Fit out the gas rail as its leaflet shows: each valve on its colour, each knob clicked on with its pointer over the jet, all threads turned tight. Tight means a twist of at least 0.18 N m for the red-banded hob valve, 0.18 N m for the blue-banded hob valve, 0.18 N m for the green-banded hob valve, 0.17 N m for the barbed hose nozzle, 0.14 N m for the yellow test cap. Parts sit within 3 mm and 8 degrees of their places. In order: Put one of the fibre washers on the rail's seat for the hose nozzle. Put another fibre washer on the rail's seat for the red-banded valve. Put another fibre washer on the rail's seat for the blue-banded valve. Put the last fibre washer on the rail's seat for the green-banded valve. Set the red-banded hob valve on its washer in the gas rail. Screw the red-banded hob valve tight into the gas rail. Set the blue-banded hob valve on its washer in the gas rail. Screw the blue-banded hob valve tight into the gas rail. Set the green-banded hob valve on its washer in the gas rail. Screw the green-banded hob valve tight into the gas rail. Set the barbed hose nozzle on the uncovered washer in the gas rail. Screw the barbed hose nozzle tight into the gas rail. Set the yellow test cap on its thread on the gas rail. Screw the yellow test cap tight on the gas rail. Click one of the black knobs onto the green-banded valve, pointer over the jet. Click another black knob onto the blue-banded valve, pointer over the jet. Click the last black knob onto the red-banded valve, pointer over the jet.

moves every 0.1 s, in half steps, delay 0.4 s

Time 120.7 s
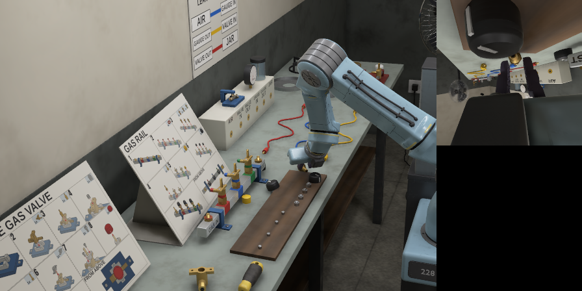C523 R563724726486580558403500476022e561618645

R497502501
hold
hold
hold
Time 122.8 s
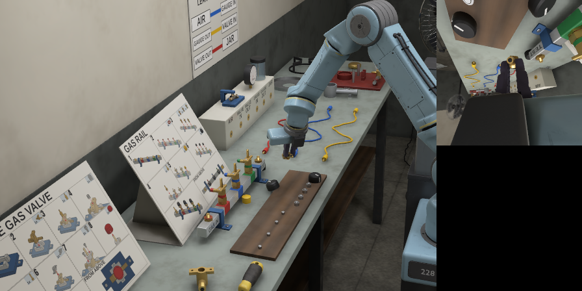C523 R547705710490594533403498478010e593596656

R415468402450504492500e460542525
R415472402450504492500
R413478401451504490500
R410484398451502490500
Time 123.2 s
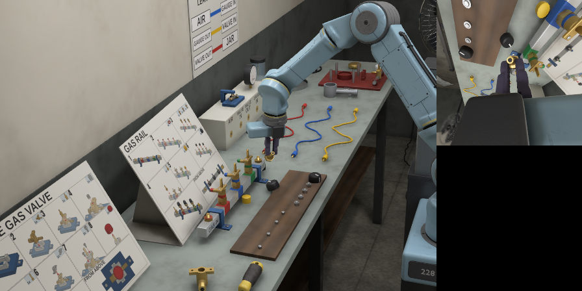C523 R532696692495600504402496481010e593598659

R412496399454502491500
R413506401457504490500
R421530410461504491500
R431556422465502492500
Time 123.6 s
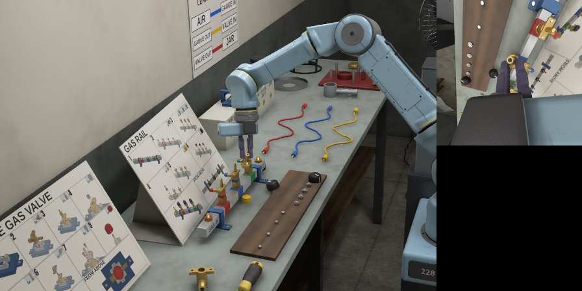C523 R513690671502595468401497485010e583608663

R455566447470502494500
R475566473480502496500
R494546494490502499500
R499526497
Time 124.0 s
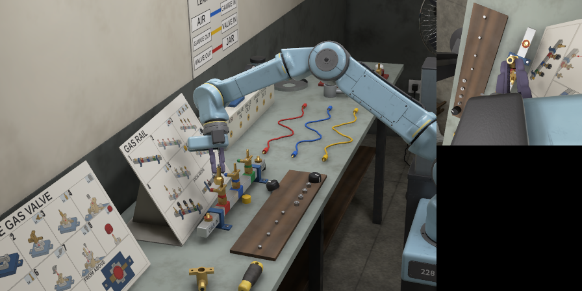C523 R495691650507580440401499487010e567626663

R500510500
hold
hold
hold
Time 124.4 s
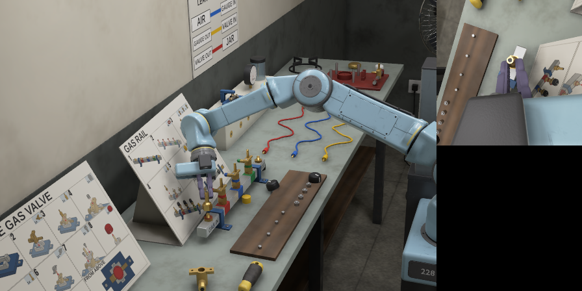C523 R488704642509569428401501489010e559641663

R501500503
R503502505
hold
hold
hold
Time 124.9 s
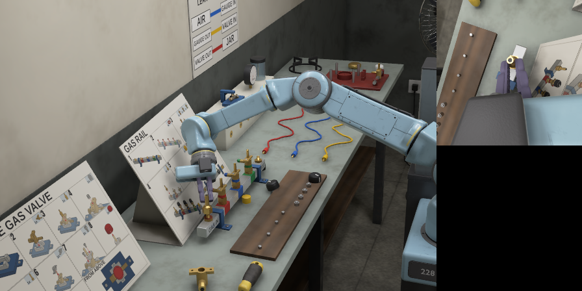C523 R488705642509569428401501489010e558642664

hold
R501502498
R501504498
hold
R500504500
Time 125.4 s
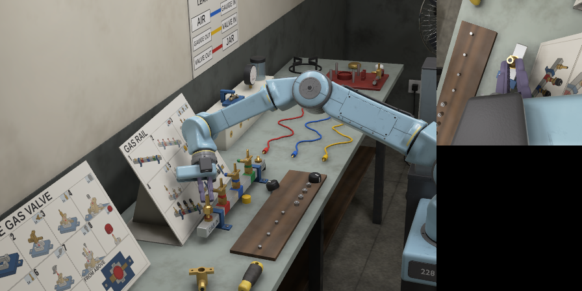C523 R488706643509569428401501489010e559642664

R500506500
R500508500
R500508500
R500508500
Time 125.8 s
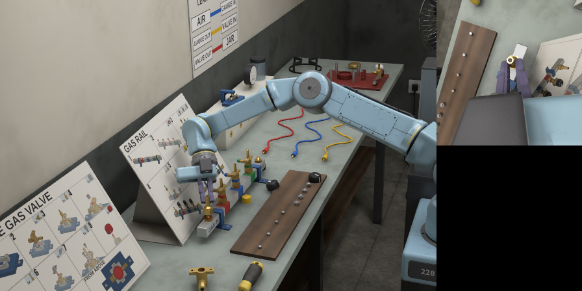C523 R489706643509569428401501489010e559642664

R500500500
R502500501
hold
hold
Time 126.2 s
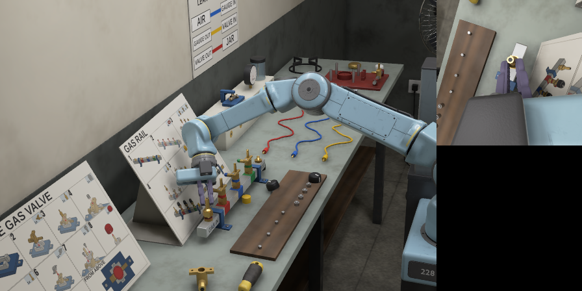C523 R488708642509569428401500489010e558643664

hold
hold
R500500500
hold
hold
hold
R500500500500500500514
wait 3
R500500500500500500510
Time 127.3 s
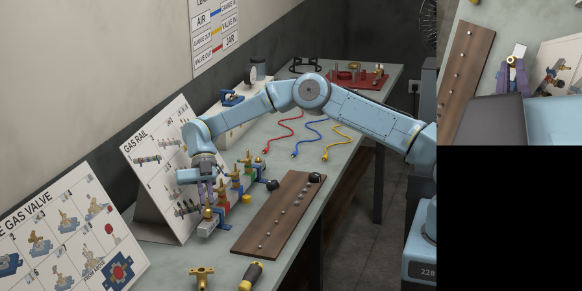C523 R488708642509569428401500489010e558643664

R503498503
R506494508502500501500
R508496507525494506500
R510502501556486515500
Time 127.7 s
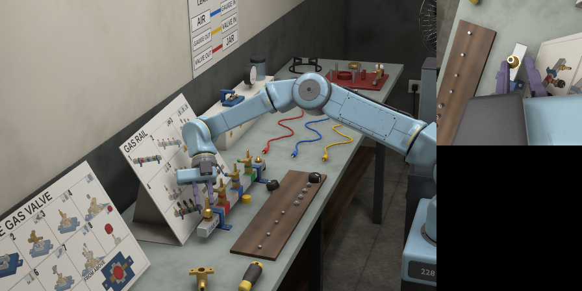C523 R488708643509569428401501489024e558643664

R510506495578482520500
R509510497584480520500
R503518499575480517500
R496526499558484511500
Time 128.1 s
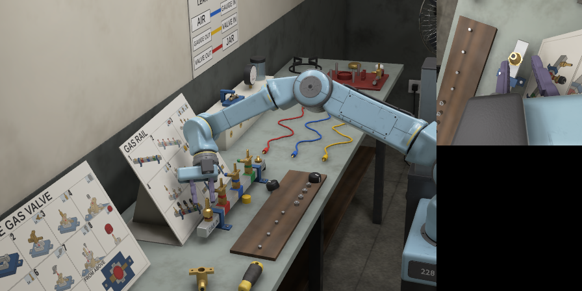C523 R489707644508574433401500487034e559639663

R494526500536490506500
R496518499515496501466
R498510499
hold
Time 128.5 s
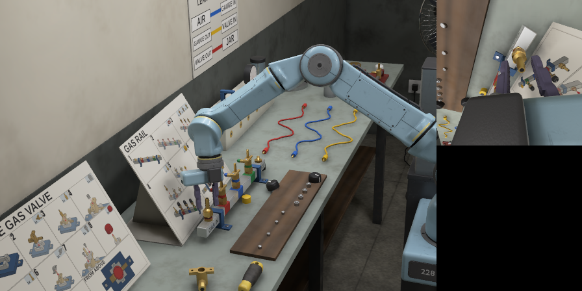C523 R491710643502599489405499470034e559618642

hold
R504500501500500500500
hold
hold
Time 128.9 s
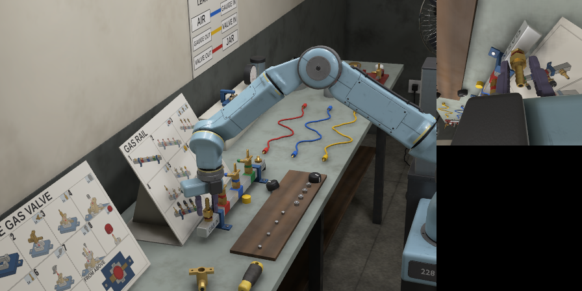C523 R490714643501600500405501468026e558618639

hold
R505500497500524500500
R504500495500552500500
R503500492500580500500
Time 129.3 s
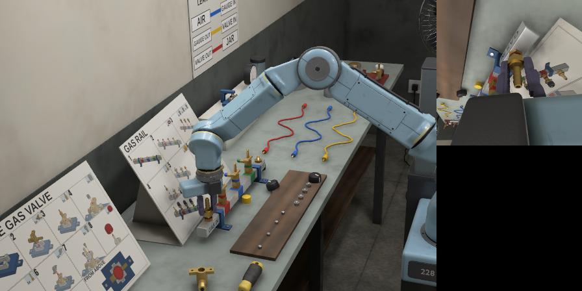C523 R490714643500600500405501467022e558618638

R501500490500602500500
R499500489500614500500
R495500490498614499500
R494500492498614499500
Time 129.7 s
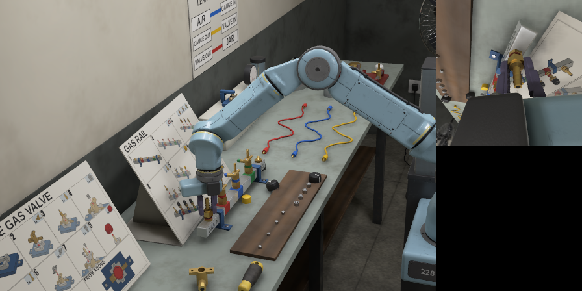C523 R490714642500600500401500485022e557617637

R492500493500614500500
R489500494500614500500
R488500498498616499500
R487500500498612499500
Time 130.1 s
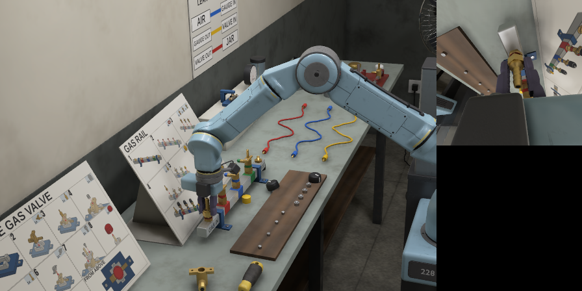C523 R489714640501600500420501561022e556616628

R489500502500612500500
R490500505500614500500
R489500507498614499500
R492500510498614499500
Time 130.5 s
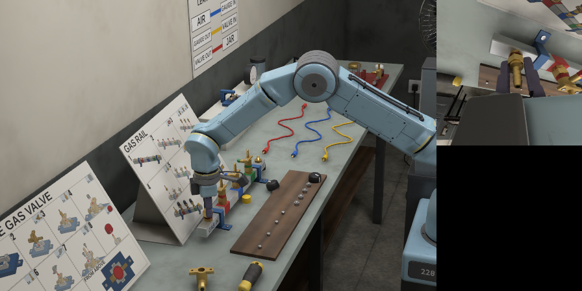C523 R488714639500600499495501600022e553618619

R494500513499614502500
R496500513500614500500
R497500514500612500500e492516478
R502500513500614500500e491516476
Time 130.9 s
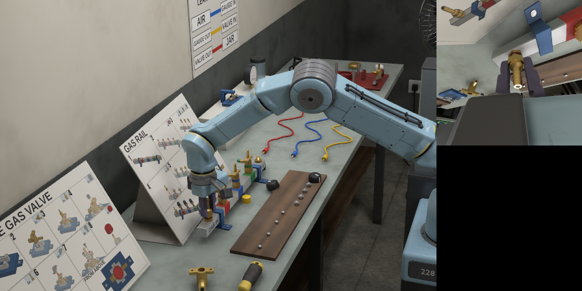C523 R485714640500600500571500570022e550621611

R504500512499612502500
R507500511500614500500
R509500510500610500500
R508500507500592500500
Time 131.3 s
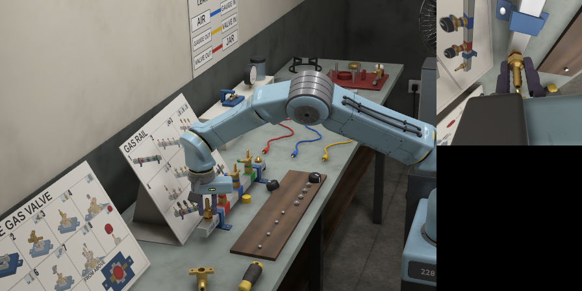C523 R484714642500600500600500491022e548625605

R507500504500562500510
R501500504500512500500
R497500503500464500500
R492500499500426500500
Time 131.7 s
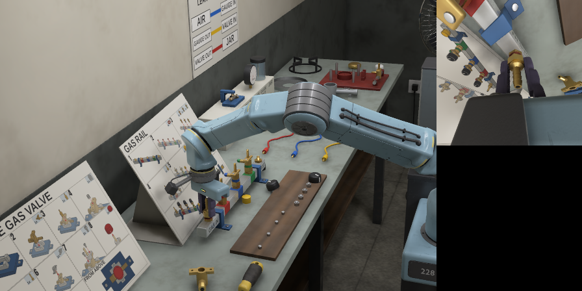C523 R485714644499600501560501420022e546630598

R489500494500404500500
R492500491500392500500
R494500487502390501500
R496500486502394501500
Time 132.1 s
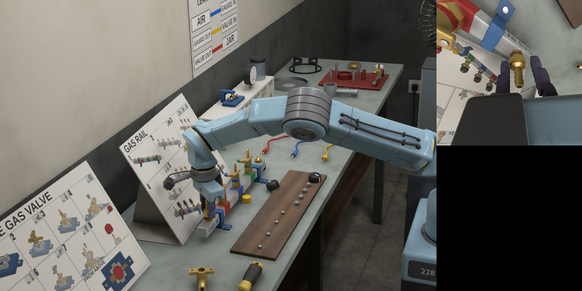C523 R486714645500600501549501413032e545631597

R500500487500392500500
R502500488500392500500
R504500487500392500500
R508500488501392498500
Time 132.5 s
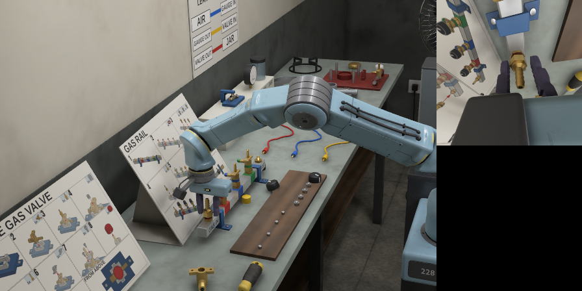C523 R484714642499600500598501481032e547625605

R510500491502392501500
R511500493500392500500
R513498494500390500500
R513500498500392500500
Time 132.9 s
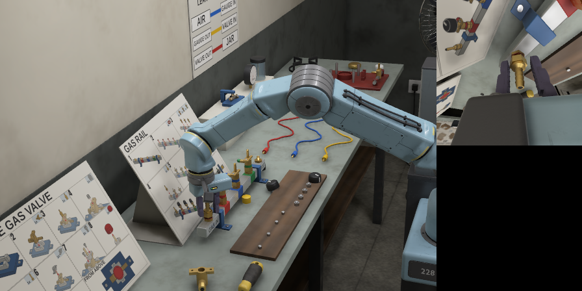C523 R484714640499600499581501558032e550622612

R515500501502392501500
R513500504502392501500
R513500504500394500500
R512500508500392500500
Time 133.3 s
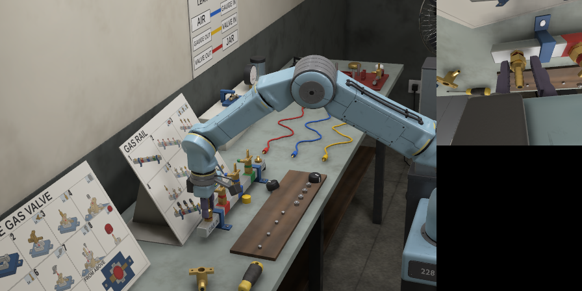C523 R486714638500600499523501597032e552619617

R509500511500392500500
R507500511500392500500
R506500513500392500500
R504500514500392500500
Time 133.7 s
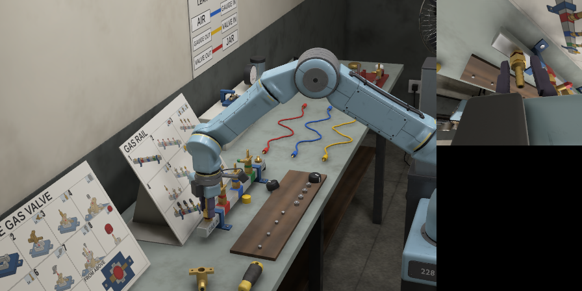C523 R489714639501600500445501584032e555616625

R499500515500392500500
R494500513500390500500
R492502510500396500500
R494502506500416500500
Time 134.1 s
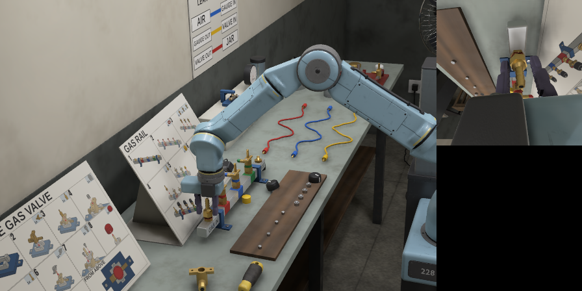C523 R491714641501600500402501518032e557616633

R492500504500442500468
R496500499500490500500
R502500494500536500500
R504500493500574500500
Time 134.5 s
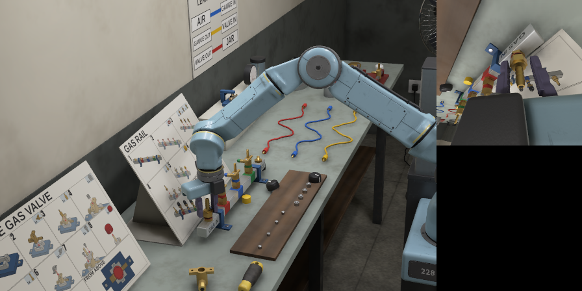C523 R490714644500600501419501441032e558619641

R506500494498598499500
R505500491500608500500
R503500491500612500500e496492469
R501500490500612500500
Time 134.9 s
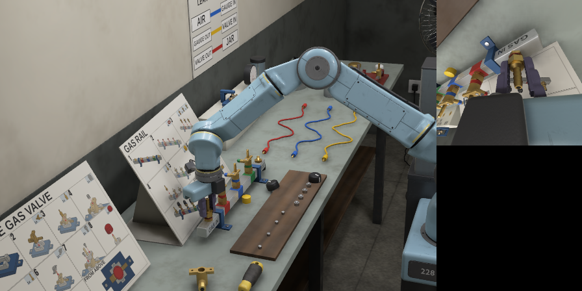C523 R489714644500600501427501432023e558619642

R499500491500610500500
R496500492500610500500
R496500492500610500500
R494500494500610500500
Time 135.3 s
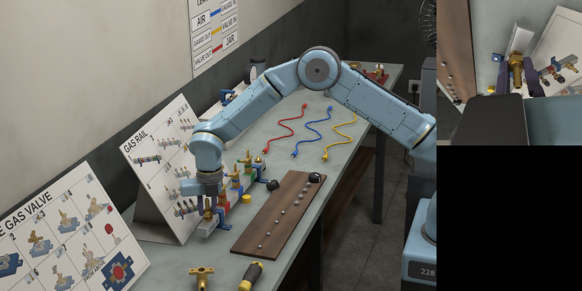C523 R490714642500600500400500502022e557617635

R493500496498608499500
R492500499498608499500
R491500501499608497500
R491500503499610497500
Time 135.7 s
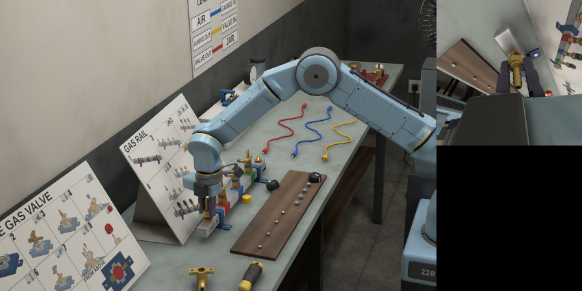C523 R489714640500600500433500574022e555617627

R491498503498610499500
R492498506500608500500
R493498508500608500500
R495498509498608499500
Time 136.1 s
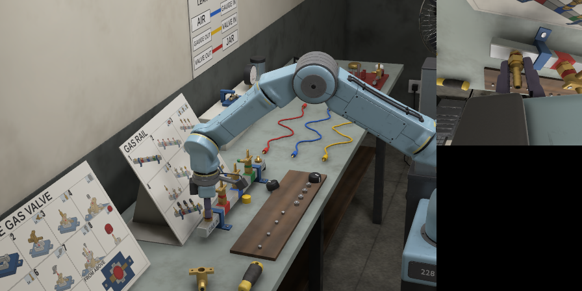C523 R487714639500600499508501600022e553618619

R496498511498608499500
R498498512500608500500
R501498511500608500500
R502498511500608500500
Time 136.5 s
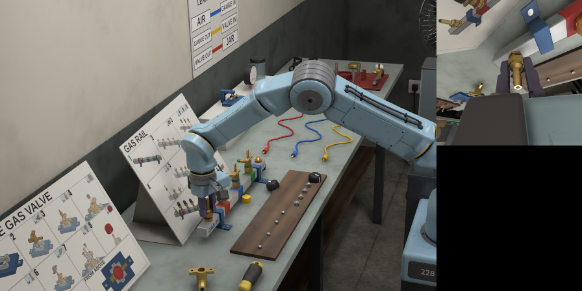C523 R485714640500600500578500562022e550622611

R505498510500610500500
R507498511500608500500
R508498509500604500500
R506498506500584500500
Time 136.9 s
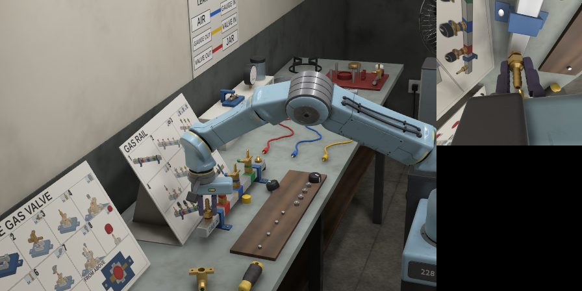C523 R484714642500600500599500487022e548626605

R505498504500560500500
R504498501500532500500
R502498501500512500500
hold
